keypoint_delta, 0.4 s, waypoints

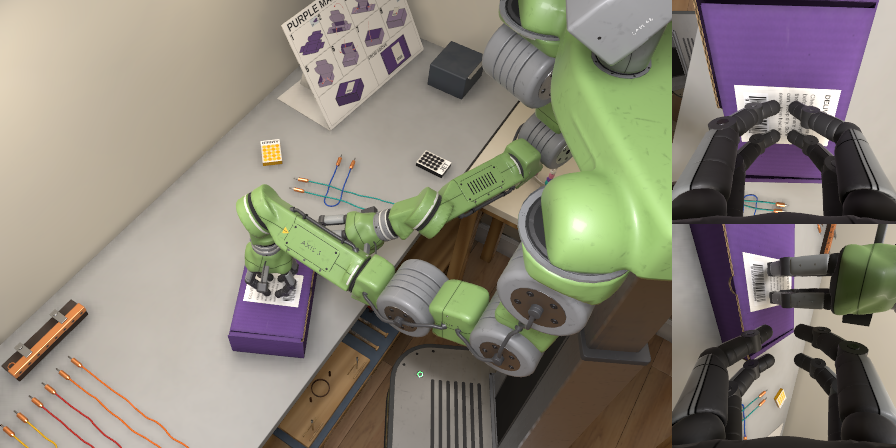R -42 1110 739, -82 56 8, -56 -83 6, 22, tips 18 -19 147, 18 19 147, -18 19 146, -18 -19 147. L -133 1172 686, 0 100 0, -99 0 11, 8, tips 18 12 146, 18 -12 147, -18 -11 146, -18 12 146. Base. Camera 2043, 0 81 58, 100 0 0

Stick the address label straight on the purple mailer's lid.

R485471543514512500513524499t500501499i500500500m500500501r500500500 L500504500496499500505499499t500500500i500500500m500500500r500500500
